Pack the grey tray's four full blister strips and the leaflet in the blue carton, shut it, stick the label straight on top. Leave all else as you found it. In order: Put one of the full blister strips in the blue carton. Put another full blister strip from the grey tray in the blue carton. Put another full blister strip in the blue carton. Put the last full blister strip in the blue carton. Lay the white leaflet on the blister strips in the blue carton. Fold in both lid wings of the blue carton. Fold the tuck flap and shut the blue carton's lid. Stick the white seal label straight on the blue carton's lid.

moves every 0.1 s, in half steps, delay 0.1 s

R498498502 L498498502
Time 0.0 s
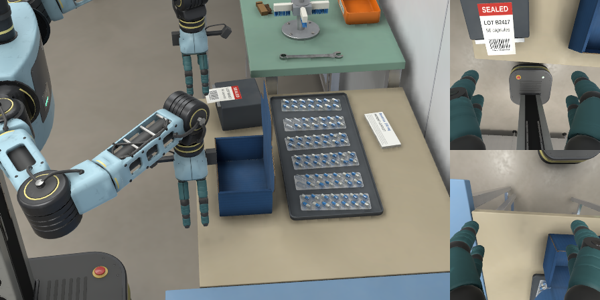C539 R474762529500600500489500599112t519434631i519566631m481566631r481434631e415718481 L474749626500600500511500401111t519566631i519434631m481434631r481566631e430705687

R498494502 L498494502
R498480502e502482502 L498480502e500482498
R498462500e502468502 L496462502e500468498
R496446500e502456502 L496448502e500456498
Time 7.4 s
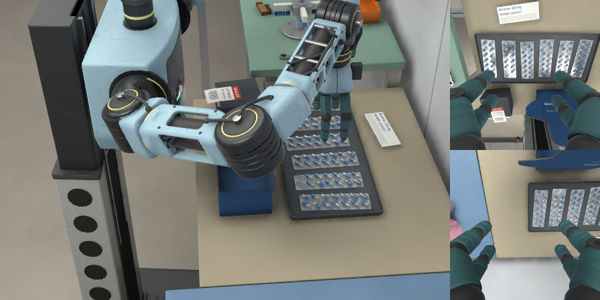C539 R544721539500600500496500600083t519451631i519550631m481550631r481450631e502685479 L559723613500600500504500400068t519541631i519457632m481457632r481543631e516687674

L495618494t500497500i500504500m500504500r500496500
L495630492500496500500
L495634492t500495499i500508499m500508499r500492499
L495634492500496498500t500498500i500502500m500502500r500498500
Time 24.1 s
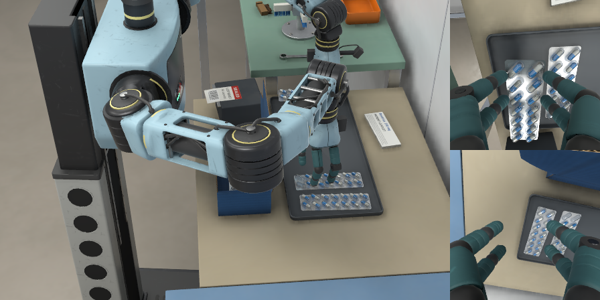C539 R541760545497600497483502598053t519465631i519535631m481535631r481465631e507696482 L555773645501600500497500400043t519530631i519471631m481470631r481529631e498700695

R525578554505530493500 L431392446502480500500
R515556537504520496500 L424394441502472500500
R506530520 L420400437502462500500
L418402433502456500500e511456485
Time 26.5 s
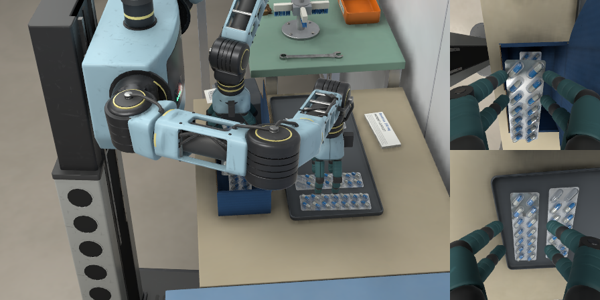C539 R546773555500600500501500600053t519465631i519535631m481535631r481465631e511701489 L496762582500599512600500502042t519530631i519471631m481470631r481529631e518666635

L500504500
hold
hold
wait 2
L498500502
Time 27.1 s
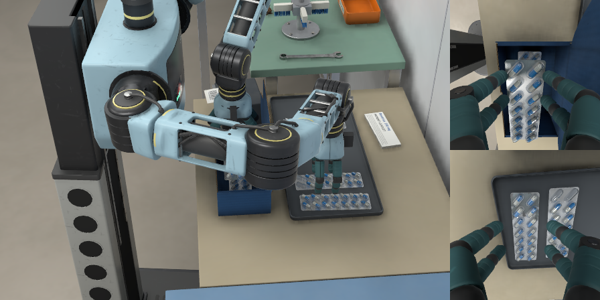C539 R546773555500600500501500600053t519465631i519535631m481535631r481465631e511701489 L496764582500599511600500503042t519530631i519471631m481470631r481529631e518666635

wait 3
R498512502 L498512502
R498528502 L500528502e503506488
R496550502e507518509 L504552504
R496564500 L508568503
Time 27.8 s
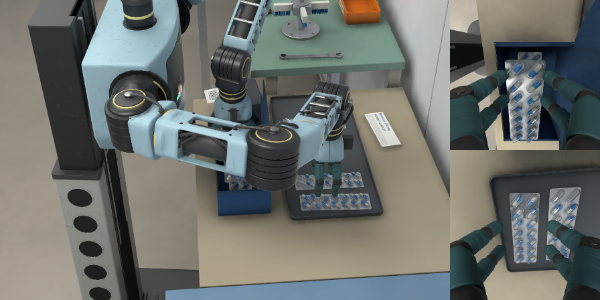C539 R546776555500600500501500600053t519465631i519535631m481535631r481465631e511702489 L496766582500599511600500503042t519530631i519471631m481470631r481529631e518667634

R496566500 L508574503498498500500
R498556500 L506566501
R498538502 L504548502
R498524502 L500530502t500497499i500506499m500506499r500494499
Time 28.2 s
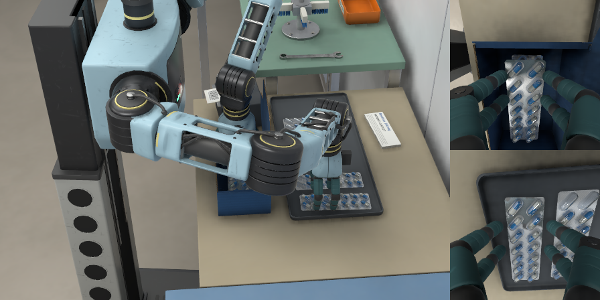C539 R546788555500600500501500600053t519465631i519535631m481535631r481465631e512707491 L498779582499599511600500504042t519530631i519471631m481470631r481529631e521673628

Lt500499500i500502500m500502500r500498500
Lt500501500i500499500m500499500r500501500
Lt500503500i500497500m500497500r500503500
Li500497500m500497500
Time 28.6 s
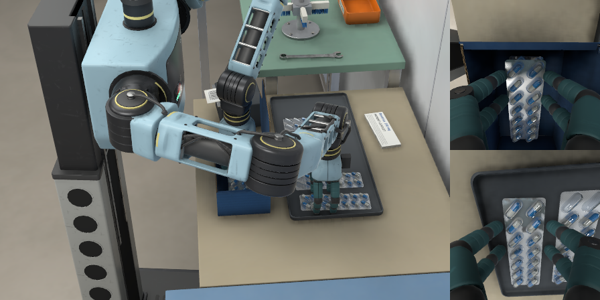C539 R546789555500600500501500600053t519465631i519535631m481535631r481465631e512708491 L498781582500599510600500504046t519531631i519469631m481469631r481531631e521674627

Ri500501500
Rt500506500i500494500m500494500r500506500
Rt500501500i500498500m500498500r500502500
Rt500505499i500492499m500492499r500508499
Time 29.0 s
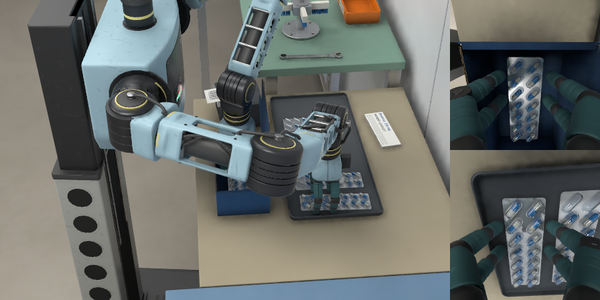C539 R546789555500600500501500600050t519467631i519533631m481533631r481466631e512708491 L498781582500599510600500504049t519533631i519467631m481468631r481532631e521674627

Rt500506499i500490499m500491499r500510499
hold
Rt500505500i500492499m500492499r500509499 L498492500m500498500
L496482500t500501500
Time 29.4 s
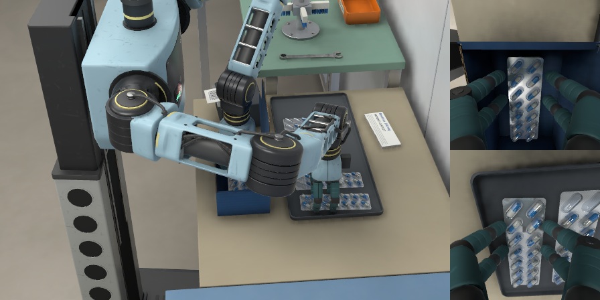C539 R546789555500600500501500600043t519470630i519529631m481529631r481470631e512708491 L498781582500599510600500504049t519533631i519467631m481468631r481533631e521674627

R498496500 L494458501m500499500
R498486498498498500500 L490434503t500505500i500495500m500495500r500506500
R496464496498496500500 L484406505
R493440491500492500500 L479388508r500505500
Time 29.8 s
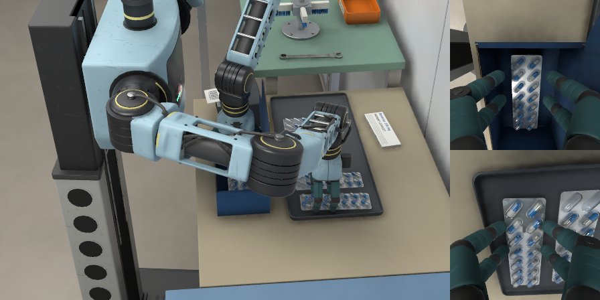C539 R546787555500600499500501600043t519470631i519529631m481529631r481470631e512707491 L497771583500599510600500504055t519536631i519465631m481464631r481536631e519669632

R490414479500482500500 L473374513
R485394469500472500500e476446460 L470368519
R480382460498460500500 L474366526i500499500
R474374458498454502500 L483368534
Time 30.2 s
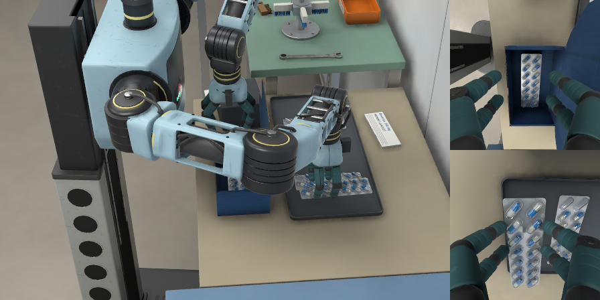C539 R544770550500600500486500599043t519470631i519529631m481529631r481470631e508699484 L493749585500600510600499504059t519538631i519463631m481462631r481538631e513660645

R468374457498446502500 L498374542
R464372459498440502500 L517382553500498502500
R457374466498436502500e461452465 L542400562
R449376473498434502500e464452475 L567422570500498500500
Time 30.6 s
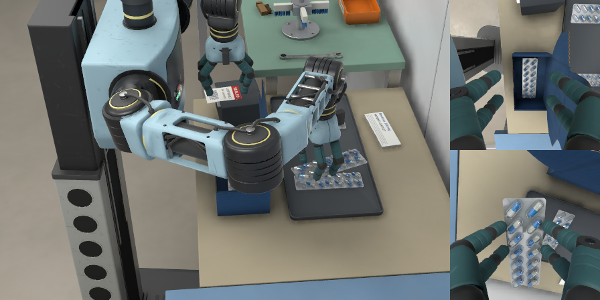C539 R539752543500600499459501591043t519470631i519529631m481529631r481470631e503693478 L494731592500600509600500504059t519538631i519462631m481462631r481538631e507658657

R438380484496432504500 L589450572500496500500
R427384493496430504500 L605476571498496500500
R416394508496428504500 L616504566498496500500
R405408521498430502500 L622522561498496498500
